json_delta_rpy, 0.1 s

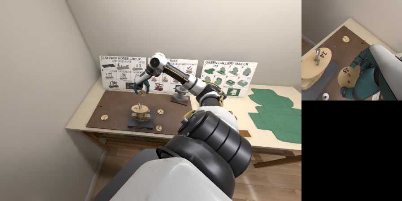R 410 -343 228, -13 11 -99, 66 75 0, 31, tips 15 13 124, 15 74 125, 6 45 63, -10 43 56, -22 41 51. Base. Head -45 50. Camera 45 -61 694, 45 -45 -77, -71 -71 0

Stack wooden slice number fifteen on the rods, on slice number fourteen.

{"arm": {"position": {"x": -2.7, "y": 8.0, "z": 5.2}, "rotation": {"roll": -0.4, "pitch": 0.2, "yaw": 3.7}, "grip": 0.17}}
